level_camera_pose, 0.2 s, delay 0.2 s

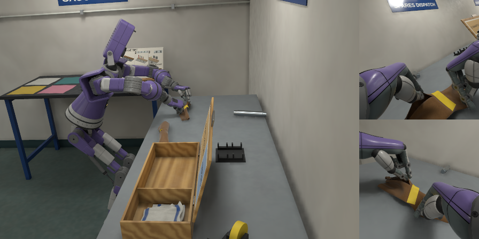R -53 755 2037, 5 92 38, 100 -6 2, 0, tips 9 56 119, 19 38 120, 6 47 65, -10 43 56. L 13 701 2106, 34 83 -45, -76 52 39, 0, tips 13 -41 125, 17 -53 126, 6 -45 63, -10 -43 56. Base. Camera 1628, -2 37 93, 100 6 0
R487689759505592538600494502000t500500500i500500500m500500500r500500500 L503675777534583455424552539000t500500500i500500500m500500500r500500500 B500500500

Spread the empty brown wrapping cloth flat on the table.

R487690759504593538600495501000t509519490i504483489m500498499r500500501 L504675777534583455424552539000t505466483i506535480
